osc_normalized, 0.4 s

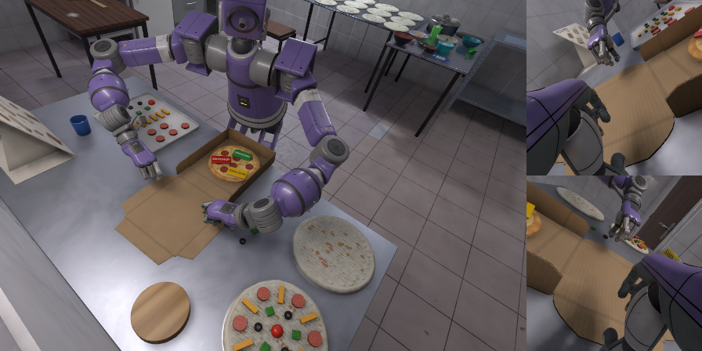R 486 -117 39, 10 24 -97, 36 89 26, 28, tips 16 17 107, 16 77 108, 6 43 74, -10 41 66. L 544 152 39, -1 -26 -97, 3 97 -26, 29, tips 16 -16 107, 16 -77 107, 6 -43 74, -10 -40 66. Base. Camera 959 380 759, -67 -18 -72, -38 92 12

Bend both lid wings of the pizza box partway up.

[0.009, -0.004, -0.069, 0.002, -0.003, 0.016, 0.41, 0.000, 0.000, 0.000, 0.000, 0.000, 0.000, 0.000, 0.000, 0.000, 0.000, 0.000, 0.000, 0.007, -0.002, -0.068, 0.000, 0.000, 0.000, 0.40, 0.000, 0.000, 0.000, 0.000, 0.000, 0.000, 0.000, 0.000, 0.000, 0.000, 0.000, 0.000, 0.000, 0.000, 0.000]
